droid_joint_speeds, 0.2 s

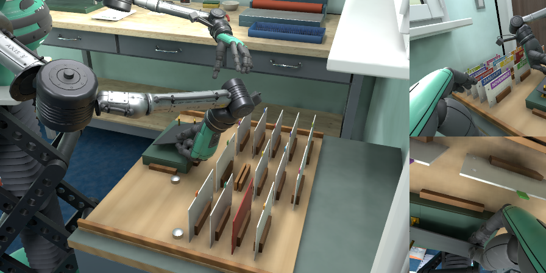R joints 61 34 -67 62 95 -101 72, 435 -153 74, -72 63 -30, 11 -32 -94, 2, tips 14 37 125, 23 52 126, 7 56 125, -10 43 56, -22 42 51. L joints 62 39 -67 57 141 -60 -64, 573 129 137, -14 -61 -78, -55 71 -45, 96, tips 15 12 123, 21 -106 124, 4 -106 125, -13 -107 122, -28 -104 102. Torso joints 324. Base. Camera 446 -974 580, 5 86 -52, 100 -6 0

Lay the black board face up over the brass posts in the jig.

[0.00, 0.00, 0.00, -0.01, 0.00, 0.00, 0.00, 0.82, 0.004, -0.033, -0.002, -0.001, 0.045, -0.006, 0.000, 0.033, 0.000, 0.001, -0.009, 0.018, -0.002, -0.005, 0.015, 0.00, 0.00, 0.00, 0.00, 0.00, 0.00, 0.00, 0.00, 0.000, 0.000, 0.000, 0.000, 0.000, 0.000, 0.000, 0.000, 0.000, 0.000, 0.000, 0.000, 0.000, 0.000, 0.000, 0.000, 0.000, 0.000, 0.00]
